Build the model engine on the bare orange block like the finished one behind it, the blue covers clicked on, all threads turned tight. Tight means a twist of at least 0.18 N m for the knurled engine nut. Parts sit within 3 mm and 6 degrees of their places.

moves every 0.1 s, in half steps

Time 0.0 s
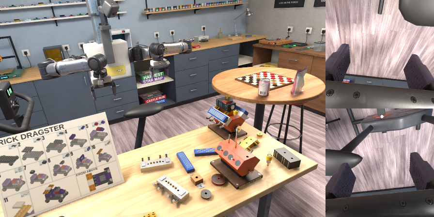C525 R414602514500600500409500459094e338567540 L485607598500600500409500458094e535573662

hold
R500496500 L500496500
R500488500e500488500 L500488500e500488500
R500476500e500476500 L500478500e500476500
R500466500e500466500 L500466500e500466500
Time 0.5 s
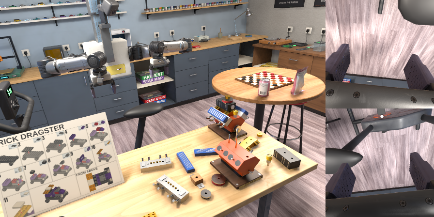C525 R414599514500600500409500458094e338564540 L485604598500600500409500458094e535571662

R500458500e500460500 L500456500e500460500
R500448500e501452502 L500448500e499454498
R500454500e501458502 L500456500e499460498
R500468500e500468500 L500468500e500468500
R500470500e500470500 L500468500e500468500
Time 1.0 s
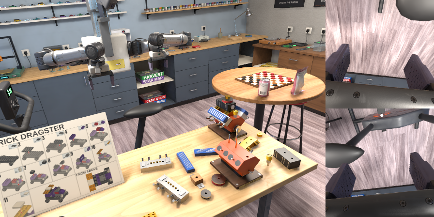C525 R414587514500600500409500458094e338553540 L485592599500600500409500458094e534560662

R500468500e500468500 L500468500e500468500
R500470500e500470500 L500470500e500470500
R500472500e500472500 L500472500e500470500
R500472500e500472500 L500472500e500470500
R500472500e500470500 L500472500e500472500
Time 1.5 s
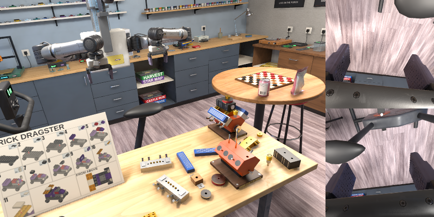C525 R414579514500600500409500459094e338545540 L485583598500600500409500458094e534552662

R500472500e500470500 L500472500e500472500
R500468500e500470500 L500468500e500470500
R500468500e500470500 L500468500e500470500
R500472500e500470500 L500472500e500470500
R500470500e500470500 L500472500e500470500
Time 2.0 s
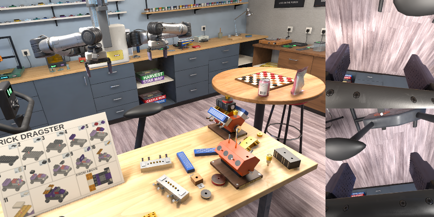C525 R414571514500600500409500458094e338537540 L485576598500600500409500458094e534544662

R500468500e500470500 L500468500e500468500
R500468500e500470500 L500468500e500468500
R500472500e500470500 L500470500e500470500
R500474500e500470500 L500472500e500472500
R500472500e500470500 L500472500e500472500
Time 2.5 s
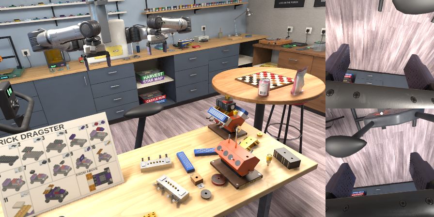C525 R414562514500600500409500459094e338529540 L485567599500600500409500458094e534535662

R500470500e500472500 L500472500e502470499
R500468500e499468498 L500468500e500466500
R500472500e499466498 L500470500e500464500
R500482500e499474498 L500482500e500476500
R500492500
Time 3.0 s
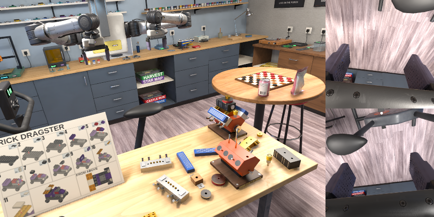C525 R414556514500600500409500459094e338520540 L485560598500600500409500458094e535527662

hold
R500500500
R500498500
hold
hold
B503500500
